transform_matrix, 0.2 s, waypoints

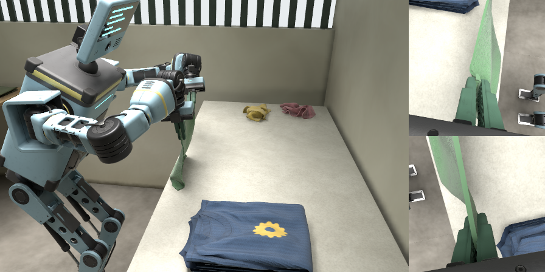R 492 -114 1031, 13 14 -98, 99 0 14, 3. L 487 124 1054, 10 -67 -74, -99 1 -14, 5. Base. Camera 710 -1223 1540, -11 90 -41, 99 13 0
right matrix: -0.022 0.991 0.135 0.492 0.991 0.004 0.136 -0.114 0.134 0.136 -0.982 1.031; gripper: 0.003
left matrix: -0.099 -0.990 0.102 0.487 -0.744 0.005 -0.668 0.124 0.661 -0.142 -0.737 1.054; gripper: 0.005
base: 0.000 0.000 0.000

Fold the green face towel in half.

right matrix: -0.019 0.994 0.108 0.514 0.991 0.004 0.136 -0.115 0.134 0.110 -0.985 1.008; gripper: 0.000
left matrix: -0.078 -0.994 0.079 0.509 -0.753 0.007 -0.658 0.126 0.653 -0.111 -0.749 1.032; gripper: 0.000
